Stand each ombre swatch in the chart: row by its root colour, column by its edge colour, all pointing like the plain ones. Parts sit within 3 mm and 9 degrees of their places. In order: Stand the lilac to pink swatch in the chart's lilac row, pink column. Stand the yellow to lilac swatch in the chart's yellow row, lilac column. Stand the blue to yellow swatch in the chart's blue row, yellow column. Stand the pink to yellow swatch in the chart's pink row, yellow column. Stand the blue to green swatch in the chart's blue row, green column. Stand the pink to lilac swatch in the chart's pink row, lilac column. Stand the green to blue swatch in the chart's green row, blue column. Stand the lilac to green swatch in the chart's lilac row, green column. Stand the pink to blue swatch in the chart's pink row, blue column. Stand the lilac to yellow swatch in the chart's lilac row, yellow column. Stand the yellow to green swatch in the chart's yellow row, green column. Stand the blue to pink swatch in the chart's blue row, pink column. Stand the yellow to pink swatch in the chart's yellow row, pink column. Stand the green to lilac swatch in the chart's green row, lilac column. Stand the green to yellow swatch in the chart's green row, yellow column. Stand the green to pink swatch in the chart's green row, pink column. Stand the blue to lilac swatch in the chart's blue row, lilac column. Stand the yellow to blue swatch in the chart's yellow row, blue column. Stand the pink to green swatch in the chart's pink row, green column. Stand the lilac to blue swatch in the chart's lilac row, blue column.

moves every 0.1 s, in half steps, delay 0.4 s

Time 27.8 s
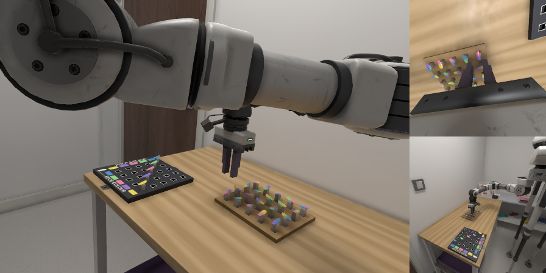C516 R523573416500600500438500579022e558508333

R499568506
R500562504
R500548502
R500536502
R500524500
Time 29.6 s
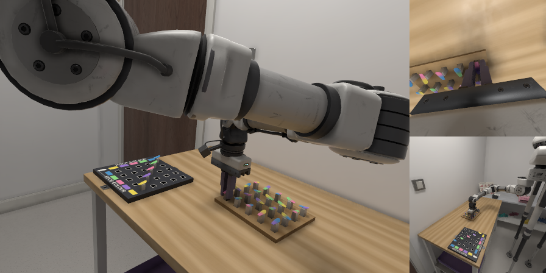C516 R523591418500600500438500579012e556517334

R498468500
R492454503
R481450506500498500500
R457454516
R430464525500496500500
R405480534e477502571
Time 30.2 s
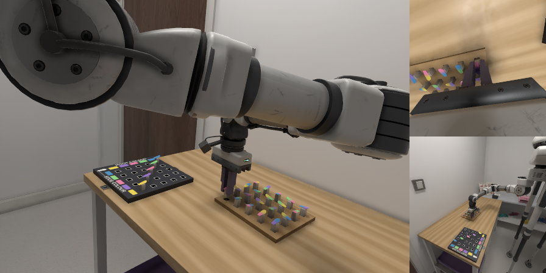C516 R522587418500600500438500579011e556515334

R393492539500496500500e468510582
R386500542500496500500e461512588
R386500542500496500500
R386500542500496502500
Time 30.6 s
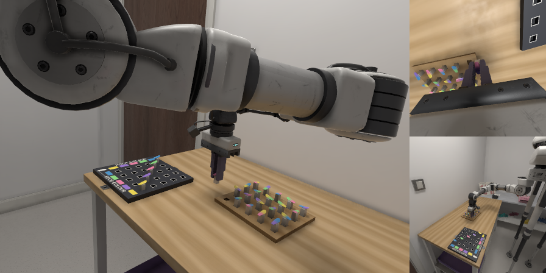C516 R512578421500600500437500577011e556511340

R386500542500496502500
R386500542500496500500
R388500542500496500500
R397500539502496500500
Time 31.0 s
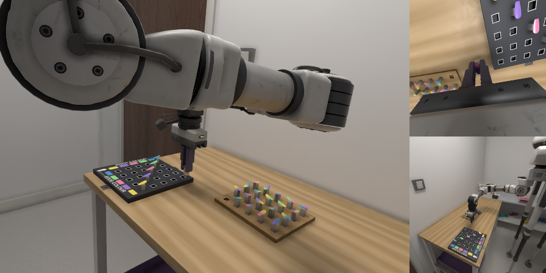C516 R489578429500600500435500576011e548513357

R413500531502496502500
R440502520e455512537
R467504513500498500500
R488508505
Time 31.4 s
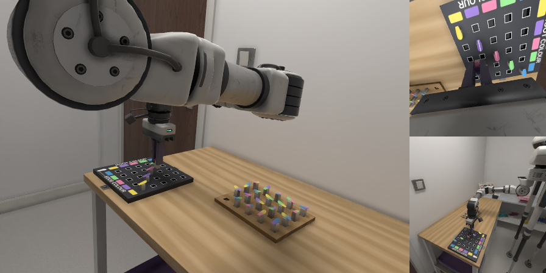C516 R466578438500600499433501574011e535513375

R496506502
R500504500
hold
hold
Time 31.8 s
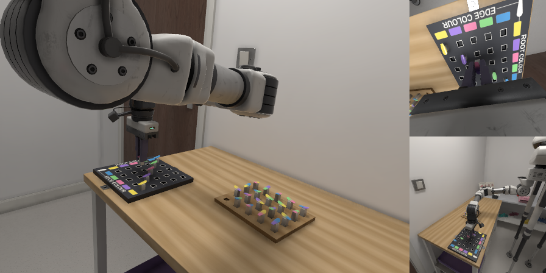C516 R455578442500600500431500573011e525514384

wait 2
R500520496
R499540494
R499546494
R500536496
R500526498
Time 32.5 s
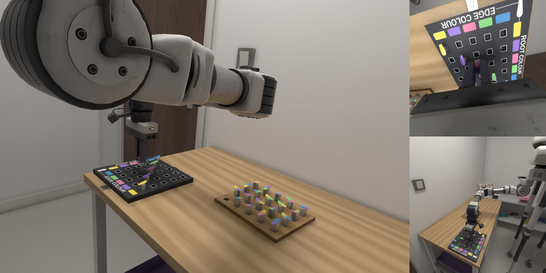C516 R455579442500600500431500573011e525515384

R500520498
R500518500
R500516500
R500510500
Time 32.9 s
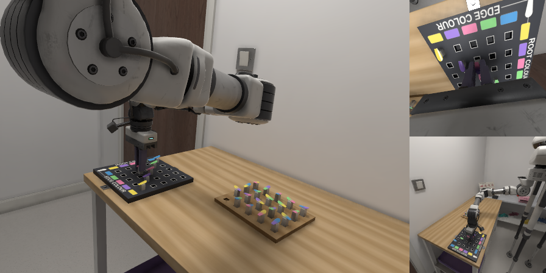C516 R455587441500600500431500573011e525518383

R500504500
hold
hold
R500502500500500500510
